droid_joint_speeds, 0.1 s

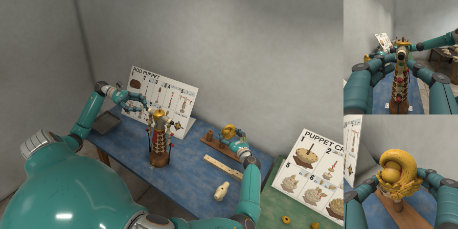R joints 68 49 -37 63 134 -31 13, 749 -172 131, 65 73 -21, 75 -66 0, 71, tips 0 -48 145, 12 35 147, -12 46 147. L joints 47 33 21 108 -65 84 -133, 470 161 310, 8 -100 1, -100 -8 0, 22, tips 0 20 145, 12 -19 146, -12 -19 146. Torso joints 402. Base. Camera -80 -380 991, 60 41 -69, 60 -80 4

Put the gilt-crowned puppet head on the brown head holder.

[0.01, -0.05, 0.01, -0.06, 0.00, -0.02, -0.04, 0.55, 0.000, 0.000, 0.000, 0.000, 0.000, 0.000, 0.000, 0.000, 0.000, 0.00, 0.00, 0.00, 0.00, 0.00, 0.00, 0.00, 0.82, 0.000, 0.000, 0.000, 0.000, 0.000, 0.000, 0.000, 0.000, 0.000, 0.000, 0.000, 0.000, 0.00]
